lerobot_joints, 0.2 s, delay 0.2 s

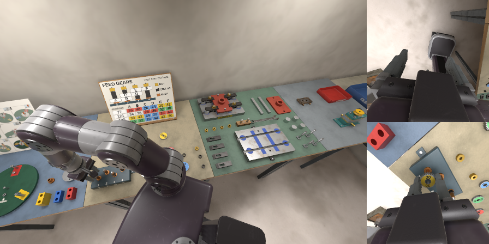R joints -9 33 34 88 0 25 4, 448 -127 94, 0 0 -100, 9 -100 0, 36. L joints 18 17 5 126 0 32 -18, 357 284 237, 0 0 -100, 0 -100 0, 94. Torso joints 820. Base. Head -72 54. Camera -35 -69 826, 18 -55 -81, -95 -30 0
{"right_j1.pos": -9.0, "right_j2.pos": 32.5, "right_j3.pos": 34.1, "right_j4.pos": 88.3, "right_j5.pos": 0.2, "right_j6.pos": 24.9, "right_j7.pos": 3.6, "right_grip.pos": 38, "left_j1.pos": 17.8, "left_j2.pos": 16.6, "left_j3.pos": 4.8, "left_j4.pos": 126.2, "left_j5.pos": 0.1, "left_j6.pos": 32.4, "left_j7.pos": -17.9, "left_grip.pos": 100, "t1.pos": 820.4, "forward.pos": 0.0, "left.pos": 0.0, "turn_left.pos": 0.0, "pan.pos": -72.3, "tilt.pos": 54.4}

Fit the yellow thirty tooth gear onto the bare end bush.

{"right_j1.pos": -9.0, "right_j2.pos": 35.2, "right_j3.pos": 34.9, "right_j4.pos": 86.8, "right_j5.pos": 0.2, "right_j6.pos": 22.9, "right_j7.pos": 3.6, "right_grip.pos": 28, "left_j1.pos": 17.8, "left_j2.pos": 16.6, "left_j3.pos": 4.8, "left_j4.pos": 126.2, "left_j5.pos": 0.1, "left_j6.pos": 32.4, "left_j7.pos": -17.9, "left_grip.pos": 100, "t1.pos": 820.4, "forward.pos": 0.1, "left.pos": 0.0, "turn_left.pos": 0.0, "pan.pos": -72.3, "tilt.pos": 54.4}
